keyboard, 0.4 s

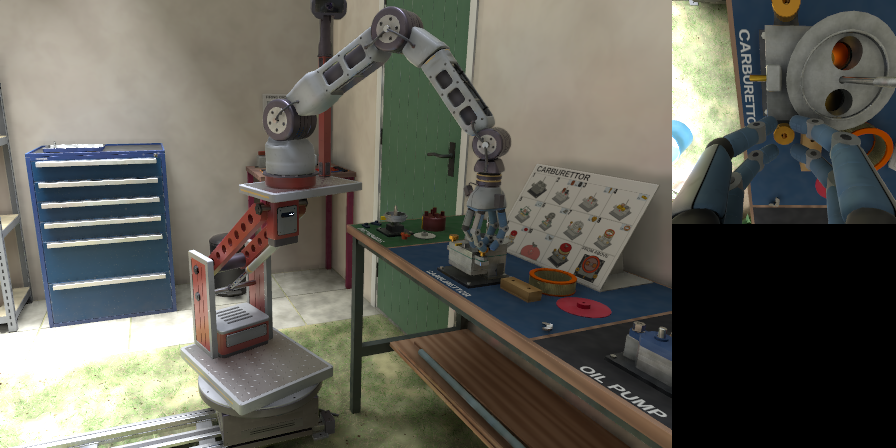R 377 359 1217, 0 100 0, 92 0 38, 13, tips 18 -14 147, 18 14 146, -18 15 146, -18 -14 147. Base. Camera 473, 0 25 97, 100 -1 0

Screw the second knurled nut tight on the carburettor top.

> d1 q52
